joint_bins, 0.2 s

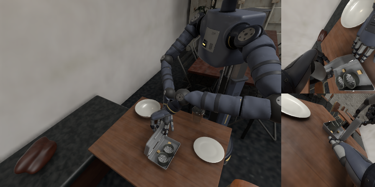R joints 46 1 -93 73 -153 38 -149, 428 186 727, 4 6 -100, 50 86 7, 28, tips 56 104 74, 27 140 101, 5 154 101, -17 145 98, -39 121 88. L joints 42 65 -63 113 34 -53 17, 521 316 879, 17 36 -92, -84 54 6, 17, tips 15 -25 124, 15 -69 125, 6 -44 73, -10 -40 65, -21 -39 59. Torso joints 736. Camera 639 769 1467, -9 -80 -60, -98 17 -9

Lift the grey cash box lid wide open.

128 128 128 128 129 128 128 76 128 128 128 128 128 128 127 128 128 128 128 128 128 128 128 133 116 127 120 130 119 123 58 128 130 128 129 126 128 128 129 128 129 128 128 128 128 128 128
